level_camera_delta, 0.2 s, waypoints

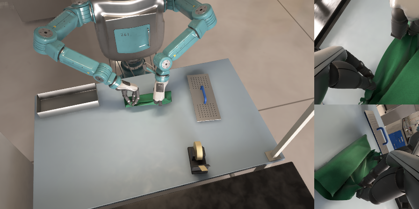R -129 1052 748, 9 94 -33, 97 -1 25, 0, tips 14 37 125, 20 49 125, 5 47 125. L -2 1060 761, 2 98 20, 8 -20 98, 0, tips 16 -44 125, 23 -55 127, 4 -48 126. Base. Camera 1935, -1 82 57, 100 1 0

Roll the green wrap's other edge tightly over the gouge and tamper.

R499500503496500498500t502517494i500489495m500497499 L497495512484497501500t500482494i498512496m501505497 B500500500
